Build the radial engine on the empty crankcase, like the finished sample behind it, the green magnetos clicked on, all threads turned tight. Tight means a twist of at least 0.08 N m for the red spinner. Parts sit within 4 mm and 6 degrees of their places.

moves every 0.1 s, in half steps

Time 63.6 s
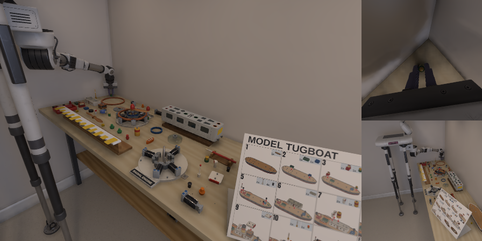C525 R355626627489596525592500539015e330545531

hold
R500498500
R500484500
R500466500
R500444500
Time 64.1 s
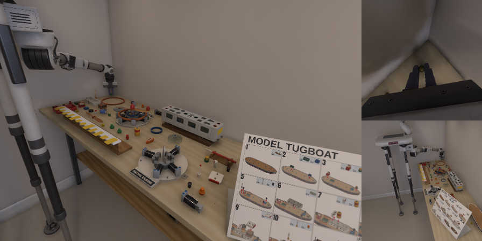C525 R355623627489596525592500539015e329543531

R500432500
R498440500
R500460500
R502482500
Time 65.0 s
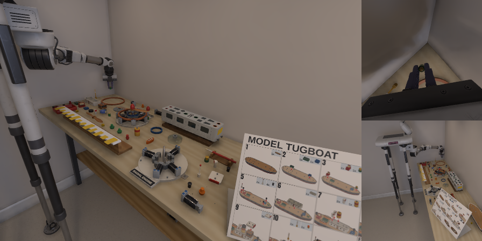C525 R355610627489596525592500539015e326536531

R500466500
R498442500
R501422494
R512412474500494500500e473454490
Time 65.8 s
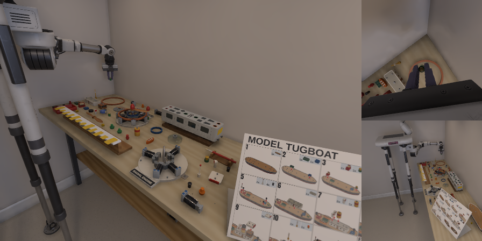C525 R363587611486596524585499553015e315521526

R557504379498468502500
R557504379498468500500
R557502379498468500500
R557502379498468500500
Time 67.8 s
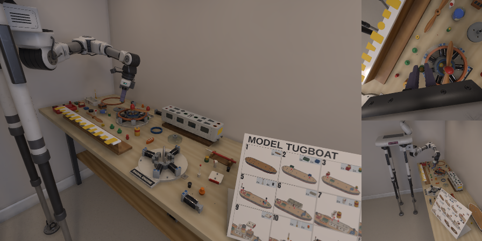C525 R426587484473596496485500599015e366519534

R560500382498468500500
R560500382498468500500
R560500382500466500500
R560500382500468500500
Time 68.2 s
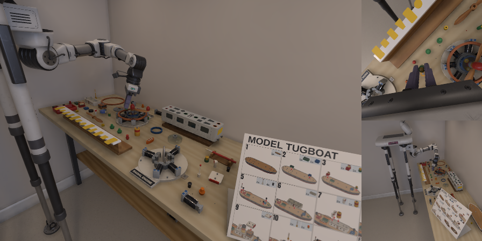C525 R439587459474596490462499593015e390521528

R560500384498468500500
R560500384498468498500
R562500384500468498500e589508437
R562500382500468500500
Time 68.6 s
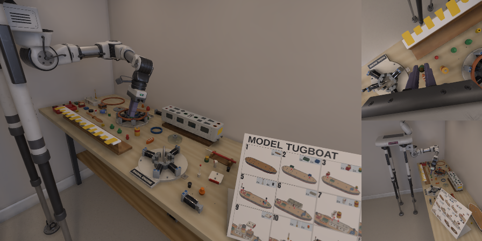C525 R451587437477596485445500583015e411522515

R562502382498468500500
R560506384498468498500
R557520391500470498500
R542560423500478498500
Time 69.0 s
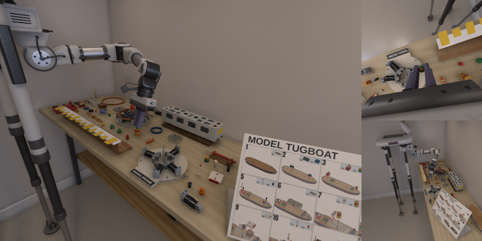C525 R464588412481596480427500568015e427523497

R524598459500488500500
R512608488498494500500
R505598497e503558492
R502576500
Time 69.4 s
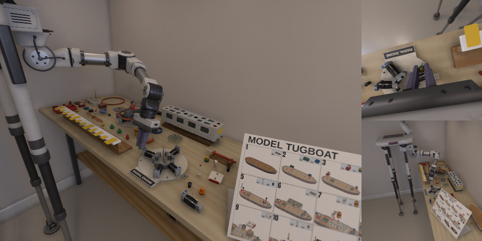C525 R468610404482596478422500562015e431534492

R500556502
R500536502
R500522502
R500510500
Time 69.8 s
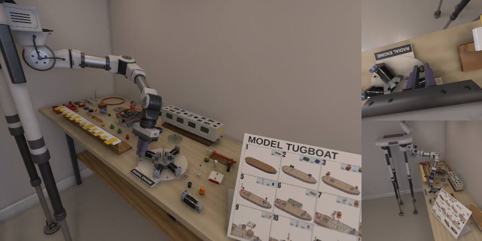C525 R468619404483596478422500562015e431539491

hold
hold
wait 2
R502500500
R503504496
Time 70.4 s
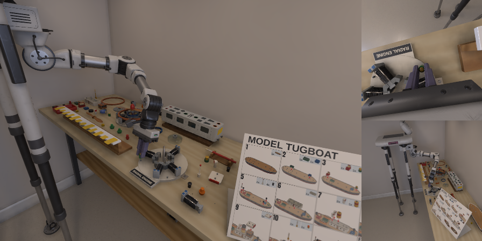C525 R468619404483596478422500562015e431539491

R503508496
R500510498
R500510500
R500512500
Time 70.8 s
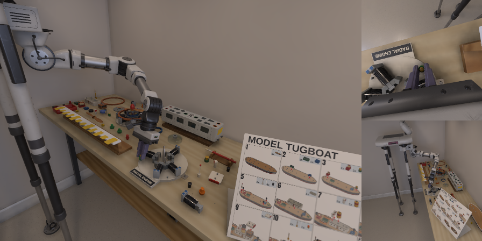C525 R469621403483596478422500562015e432540490

R500512500
R500512500
R500510500
R500506500
hold
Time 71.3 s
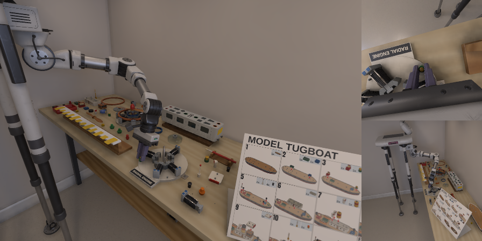C525 R468623403483596478422500562015e432541489

hold
R502500500
R502496500
hold
hold
hold
R500500500
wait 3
R500500500500500500510
R500500500500500500508
hold
hold
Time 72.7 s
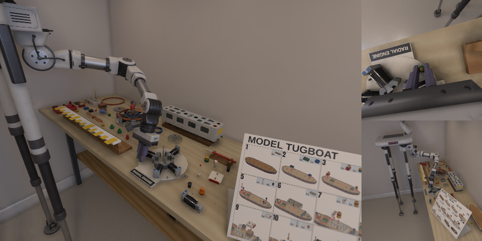C525 R468623403483596478422500562015e432541489

hold
hold
R500494500
R500478500
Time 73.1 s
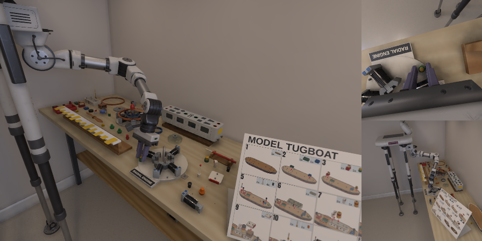C525 R468623403483596478422500562023e432541490

R500456502
R499432506
R492422523500496498540
R481426558502488498540
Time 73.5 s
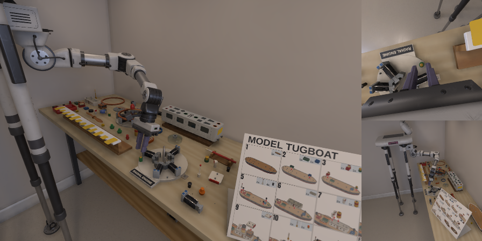C525 R468610405484596478421501561023e430534493

R470444591504482499540
R463470610504480499540
R460492617504478499540
R461500622506476499528
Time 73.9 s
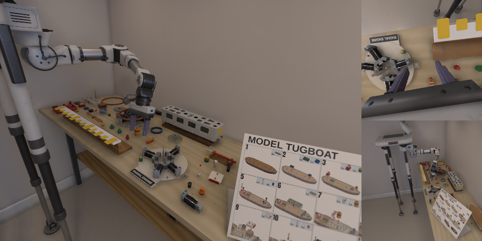C525 R461602427489597479413500549074e415525511

R462502620506476499500
R460500619506476499500
R460500619504476499500e391486562
R461500622506478499500e391486552
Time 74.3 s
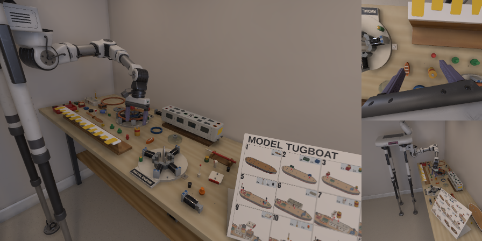C525 R452602453494598481405500532088e394521526

R461502622506478499500
R462502620506476499500
R460500619506476499500
R459500621506476499500
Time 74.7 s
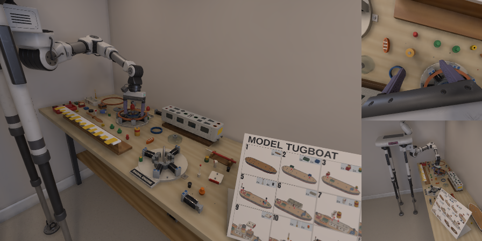C525 R443602478498599484401500516088e370518533

R461500622506478501500
R461500622506478501500
R461502622506476501500
R459502621506476501500
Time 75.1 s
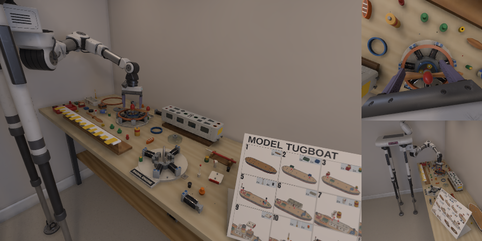C525 R434602505500599488400500498088e351515534

R460500619506476501500
R460500619506476501500
R461500622506476501500
R461500622508478501500
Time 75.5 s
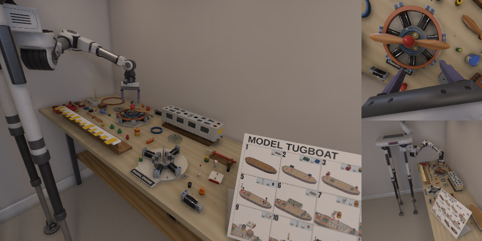C525 R426603527501600491401500483088e339514533

R459500621508478501500
R459500621506476501500
R459500623506476501500
R461500622506476503500
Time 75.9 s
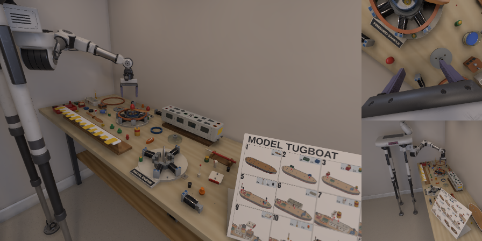C525 R416602557502600496407500464088e333515532

R463508614506478503500
R470526593506482503500
R478542565504488501500
R491548531502494500500
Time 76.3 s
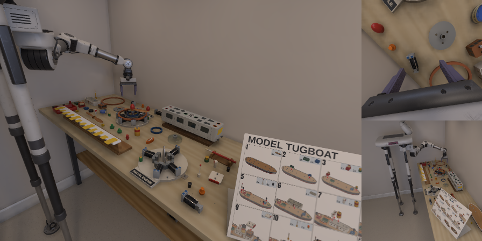C525 R409607576500600499412500452088e335519533

R499544508
R502532500
R500518500
R500508500
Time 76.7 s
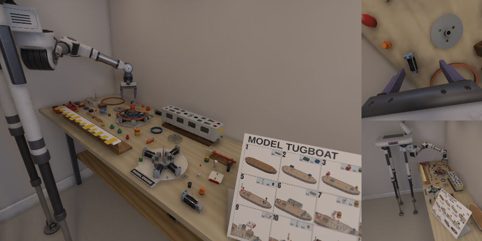C525 R409614578500600500413500451088e336523534

hold
hold
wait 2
R505508505
R509518507502500500500
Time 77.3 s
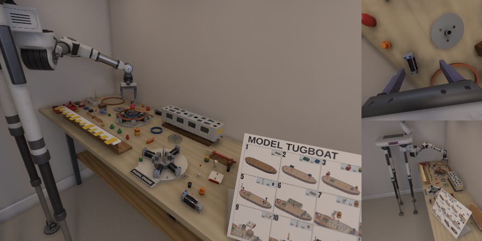C525 R409615578500600500413500451088e337524534

R509534507
R505544505
R501546504
R500540502
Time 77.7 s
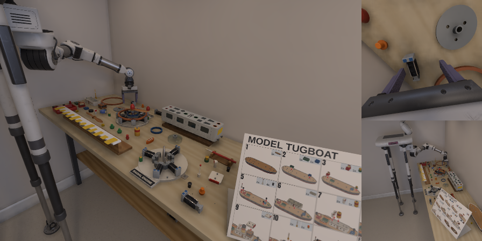C525 R410623579500600501413500452088e340529534

R500528500
R502514500
Re494510499
hold
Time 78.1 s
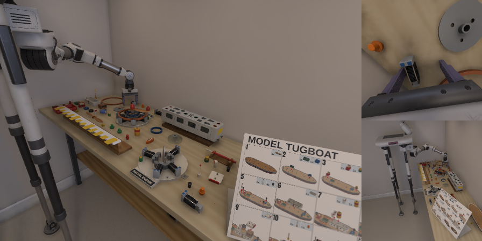C525 R411627579500600501412500452088e340532535

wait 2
R500500500500500500460
R500500500500500500460
R500500500500500500460
hold
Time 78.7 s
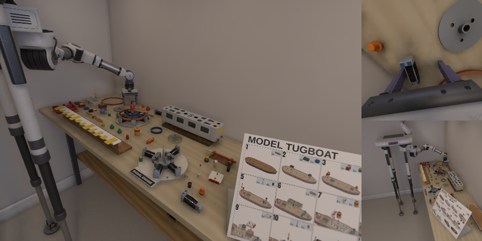C525 R410627579500600501413500452074e340532535

R500500500500500500460
R500500500500500500460
R500500500500500500470
hold
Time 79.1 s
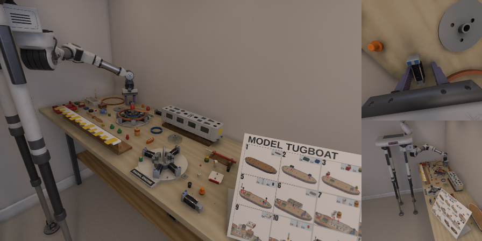C525 R410627579500600501413500452048e340532535

hold
hold
hold
hold
R500492500
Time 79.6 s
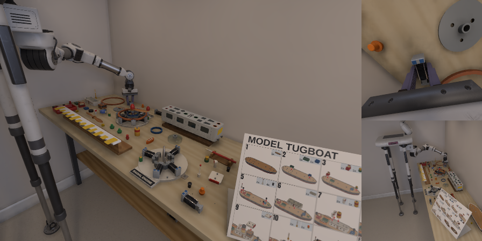C525 R410627579500600501413500452027e340532535

R500476500
R500456500
R498436500
R498434500
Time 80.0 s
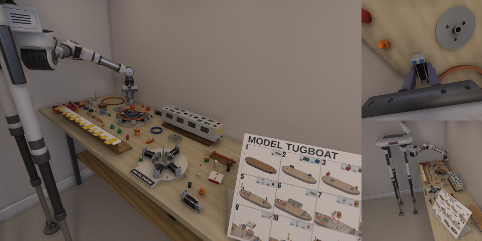C525 R410619579500600501413500452027e338527534

R500448500
R500470500
R500488500
hold
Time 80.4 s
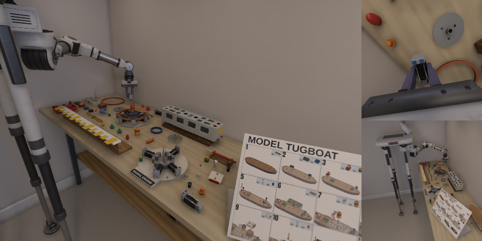C525 R410611579500600501413500451027e337522534

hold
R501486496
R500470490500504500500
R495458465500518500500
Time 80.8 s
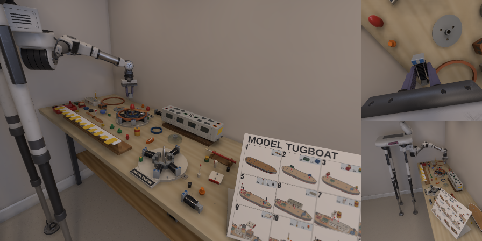C525 R410608578500600501412500452027e337521533

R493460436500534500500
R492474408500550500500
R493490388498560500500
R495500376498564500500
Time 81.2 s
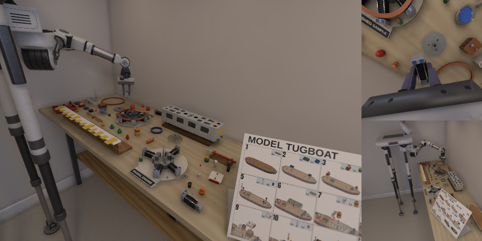C525 R409602563500600501402500478027e328514530

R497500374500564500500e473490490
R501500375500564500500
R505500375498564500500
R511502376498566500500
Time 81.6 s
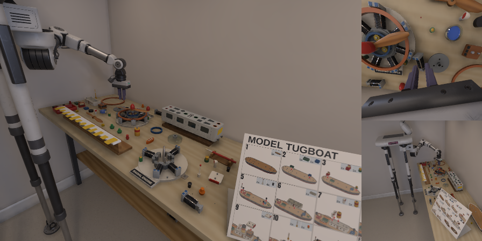C525 R409602537501600501403500525018e325511529

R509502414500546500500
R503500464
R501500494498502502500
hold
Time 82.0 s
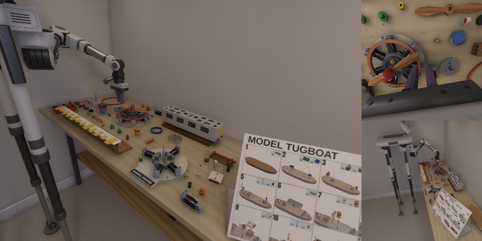C525 R411603522501600501413500550018e327510529

hold
R502500514500502500500
R505500533500504500528
R509500560500506500500
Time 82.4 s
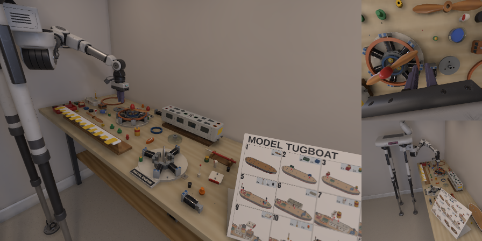C525 R411603524500600500414500551018e327511529

R511500576500508500500
R510500578500508500500
R510502568500506500500
R507518550500504500500
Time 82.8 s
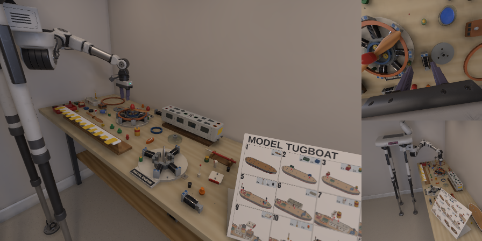C525 R414603541500600500417500556046e329513530

R505538533
R504548517
R501546506
R500534500
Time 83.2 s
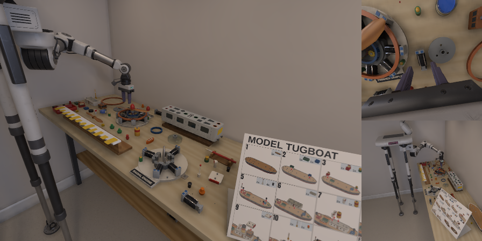C525 R414612546500600500417500556046e331519532

R500522500
R500510500500502498500
hold
hold
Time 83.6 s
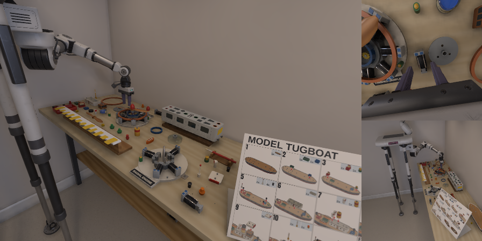C525 R414615546500600500418500557046e331521532

hold
hold
R500518500
R500538498502498502500
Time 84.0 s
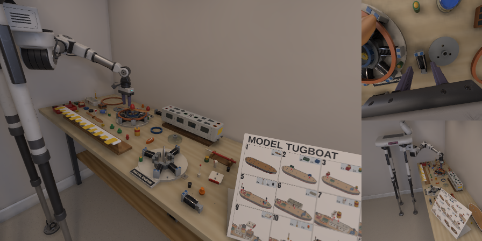C525 R414616546500600500418500557046e331521532

R500552498
R502552500
R500536500
R500518500
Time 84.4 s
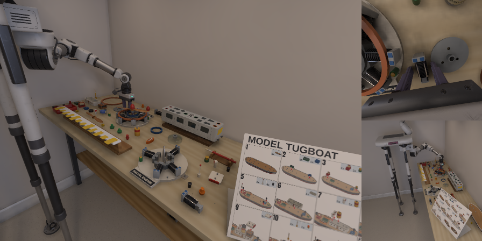C525 R414626545499600500417499556046e334527533

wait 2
R500500500
hold
R500500500500500498472
hold
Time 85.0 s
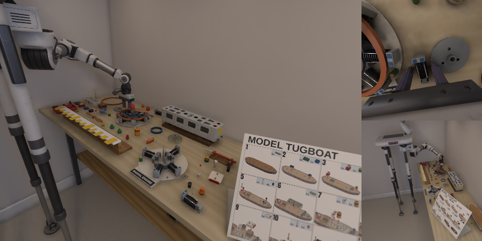C525 R414626545500600501417499556046e334527533

hold
hold
hold
hold
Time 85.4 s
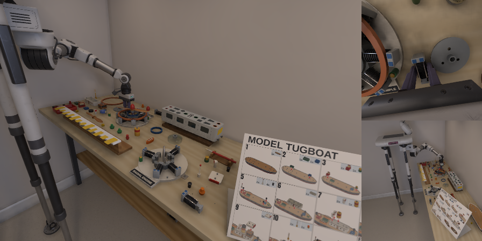C525 R414626545500600501417500556027e333527533

R500498500
R500484500
R500466500
R498446500
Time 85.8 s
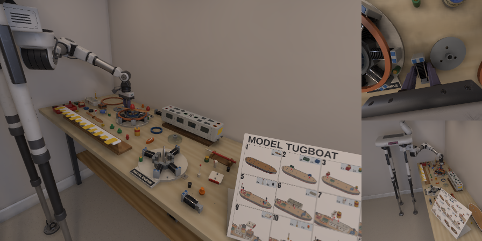C525 R414622545500600501417500556027e333525533

R498432500500500502500
R500440500
R500460500
R500480500
